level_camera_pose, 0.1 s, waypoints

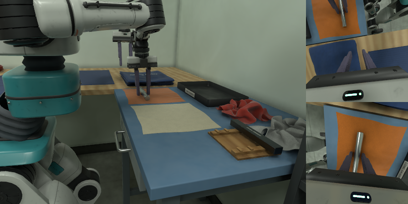R -38 250 910, 5 100 2, 96 -5 26, 36. L -146 146 1119, 5 98 -20, -97 0 -25, 42. Base. Camera 1087, 1 31 95, 100 -3 0
R490562477505600502596495526036 L463536530505598480403500475042 B500500500

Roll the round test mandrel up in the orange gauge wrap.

R490560477504600502597495526036 L464537528505598480403500475039
